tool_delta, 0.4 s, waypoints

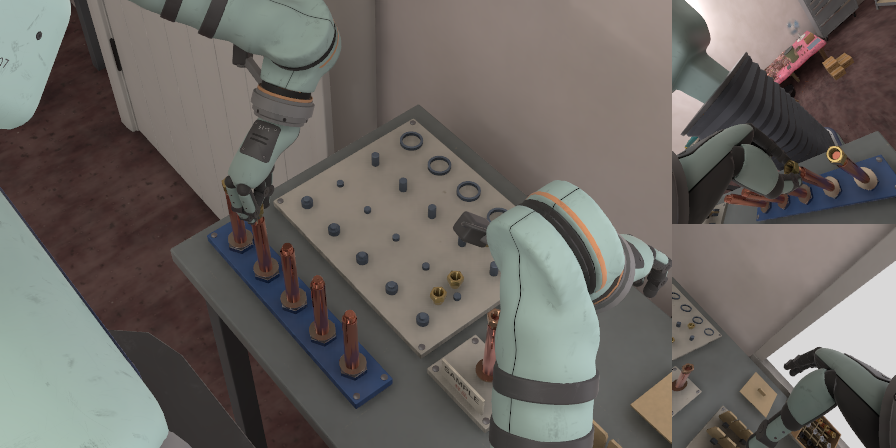R 190 730 488, 0 100 0, 80 0 60, 81, tips 13 -10 103, 18 89 104, 3 90 105. L -125 877 733, 1 100 -1, 49 0 87, 5, tips 13 -27 105, 14 -51 106, 5 -37 53. Base. Camera 998, -3 78 63, 100 4 0

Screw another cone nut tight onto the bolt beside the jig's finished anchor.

R500499499500500500500t500500500 L501500500500501602495t501488496i501512496m500500501 B500500500
